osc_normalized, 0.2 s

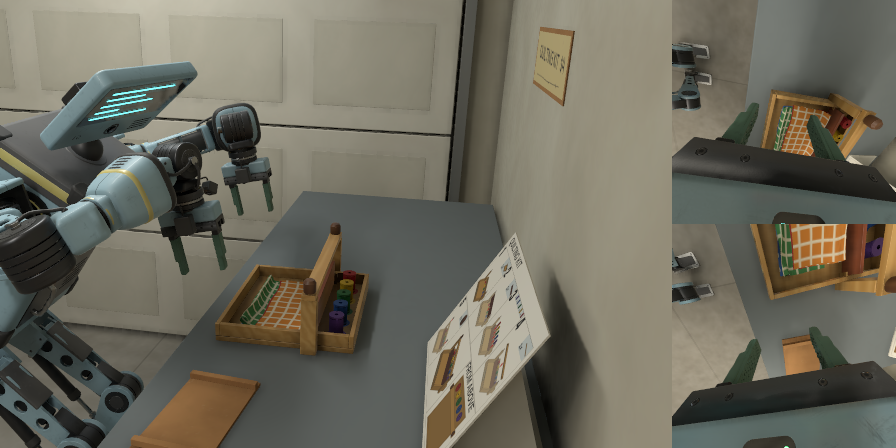R 483 -234 186, 21 0 -98, 98 -2 21, 69. L 497 149 186, 20 1 -98, 98 -2 20, 68. Base. Camera 846 -1339 662, -9 94 -32, 99 11 3

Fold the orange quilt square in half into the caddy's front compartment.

done
